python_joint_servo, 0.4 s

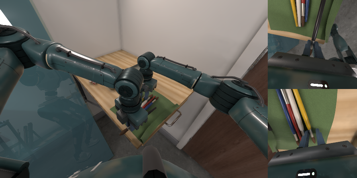R joints 79 5 -80 67 76 -93 -90, 520 15 836, 0 0 -100, 49 87 0, 24. L joints 103 25 -103 125 96 -77 57, 313 51 876, -1 0 -100, -64 -77 0, 13. Torso joints 314. Base. Head 8 42. Camera 112 12 1249, 74 10 -67, 14 -99 0
right.servo_j([1.373, 0.085, -1.401, 1.162, 1.329, -1.631, -1.573])
right.gripper.move(0.024)
left.servo_j([1.799, 0.439, -1.804, 2.175, 1.675, -1.348, 1.000])
left.gripper.move(0.013)
torso.move(0.314)
base.move(0.000, 0.000, 0.000)
head.move(0.139, 0.731)

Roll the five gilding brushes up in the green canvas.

right.servo_j([1.371, 0.084, -1.402, 1.175, 1.328, -1.632, -1.568])
left.gripper.move(0.010)
